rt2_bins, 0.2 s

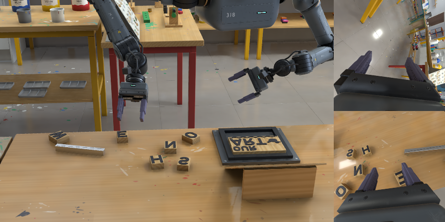R 359 -542 94, 70 -30 -65, -39 -92 0, 67. L 114 -41 42, -32 -81 -49, -70 -15 70, 94. Base. Camera 1776 -816 760, -88 25 -41, 28 96 -1

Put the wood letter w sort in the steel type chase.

0 115 86 128 128 126 97 73 128 128 128 128 128 128 0 128 128 128
